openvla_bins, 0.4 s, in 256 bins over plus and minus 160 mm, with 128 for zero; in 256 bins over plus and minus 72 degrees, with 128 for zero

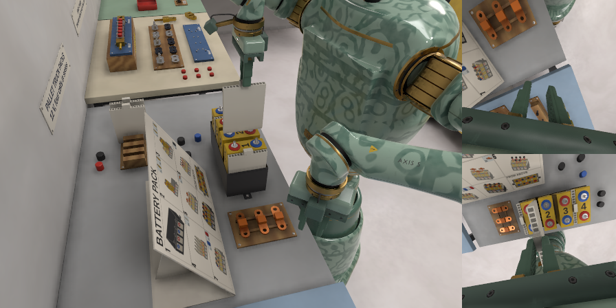R 37 -187 815, -2 74 67, -24 -66 72, 11. L 164 148 664, -1 74 67, 90 30 -31, 26. Base. Camera 772, 1 -74 -68

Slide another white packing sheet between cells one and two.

129 137 137 128 128 128 20 128 128 128 128 128 128 61 128 128 128
